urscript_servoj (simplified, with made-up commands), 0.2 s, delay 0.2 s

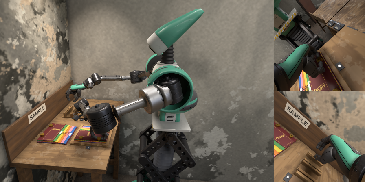R joints 48 48 -52 102 28 -50 42, 606 -182 998, 33 6 -94, 93 17 34, 21, tips 15 29 125, 24 65 125, 6 65 125, -10 40 66, -21 39 60. L joints 73 26 -93 86 103 -99 -126, 354 84 888, 0 0 -100, 99 -13 0, 8, tips 20 -31 107, 18 -63 109, 7 -45 63, -10 -43 56, -22 -42 51. Torso joints 333. Base. Camera 144 908 1500, 2 -94 -35, -100 -4 6
right: servoj([0.8326, 0.8460, -0.9006, 1.7755, 0.4952, -0.8717, 0.7372])
right: rq_move(198)
right: set_thumb([0.015, 0.029, 0.125])
right: set_index([0.024, 0.065, 0.125])
right: set_middle([0.006, 0.065, 0.125])
right: set_ring([-0.010, 0.040, 0.066])
right: set_little([-0.021, 0.039, 0.060])
left: servoj([1.2811, 0.4572, -1.6305, 1.5014, 1.8011, -1.7335, -2.2019])
left: rq_move(233)
left: set_thumb([0.020, -0.031, 0.107])
left: set_index([0.018, -0.063, 0.109])
left: set_middle([0.007, -0.045, 0.063])
left: set_ring([-0.010, -0.043, 0.056])
left: set_little([-0.022, -0.042, 0.051])
set_torso([0.333])
set_base([0.000, 0.000, 0.0000])

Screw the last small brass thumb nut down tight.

right: servoj([0.8310, 0.8464, -0.9006, 1.7758, 0.4938, -0.8702, 0.7383])
right: rq_move(197)
left: servoj([1.2023, 0.6699, -1.5353, 1.6288, 1.8786, -1.4119, -1.6897])
left: rq_move(221)
left: set_thumb([0.019, -0.028, 0.106])
left: set_index([0.017, -0.065, 0.108])
left: set_ring([-0.011, -0.044, 0.055])
set_base([0.000, 0.000, 0.0001])
